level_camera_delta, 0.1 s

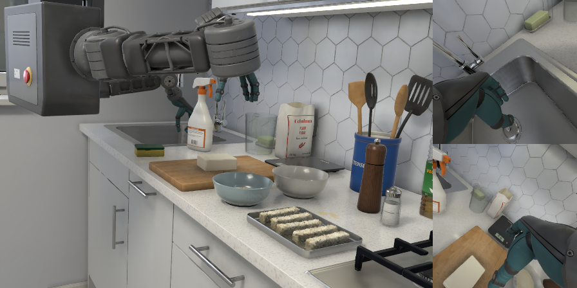R 58 123 1318, 0 100 0, 79 0 62, 96, tips 15 -12 123, 21 106 124, 4 106 125, -13 107 122. L -118 326 1901, -12 99 -8, -86 -14 -49, 31, tips 15 -24 124, 20 -70 126, 4 -70 125, -12 -70 121. Base. Camera 1269, 1 20 98, 100 -6 0

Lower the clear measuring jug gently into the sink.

R500500500 L535464473500485500501t500500500i500500500m500500500r499500500 B500500500
